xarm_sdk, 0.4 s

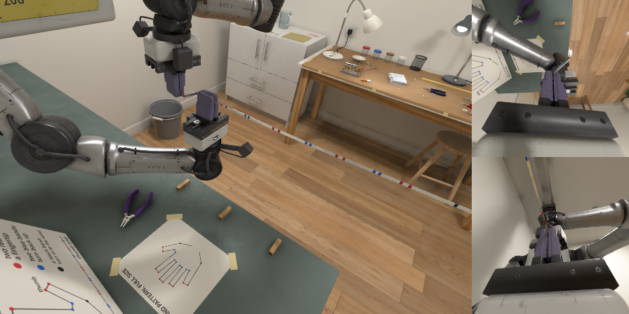R 445 90 367, 0 0 100, 0 100 0, 1. L 370 72 370, 0 0 -100, 26 97 0, 0. Camera 760 -288 632, -40 65 -65, 81 58 9
right.set_servo_cartesian([444.7, 89.9, 367.0, -0.3, 0.0, 0.1])
right.set_gripper_position(7)
left.set_servo_cartesian([370.0, 71.6, 369.9, -179.8, 0.2, 164.9])
left.set_gripper_position(2)

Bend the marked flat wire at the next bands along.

right.set_servo_cartesian([444.7, 89.9, 367.1, -0.3, 0.1, 0.2])
right.set_gripper_position(0)
left.set_servo_cartesian([375.1, 64.1, 369.9, -179.8, 0.2, 163.1])
left.set_gripper_position(0)
